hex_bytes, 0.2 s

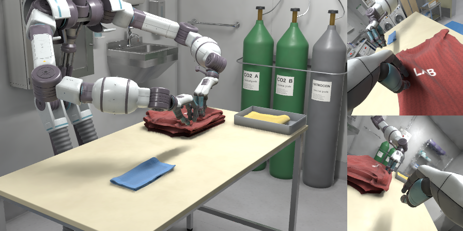R 67 637 2028, 33 87 37, 58 -49 65, 6, tips 21 44 153, 29 72 154, 6 71 155. L 136 682 2297, 0 100 0, 45 0 89, 14, tips 22 -40 153, 30 -75 155, 6 -75 155. Base. Camera 764, 0 29 96, 100 0 0

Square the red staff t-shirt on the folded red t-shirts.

800800800800800800F23800800800800800800800800800801800822800800800E05800800800800800800800800800800800800
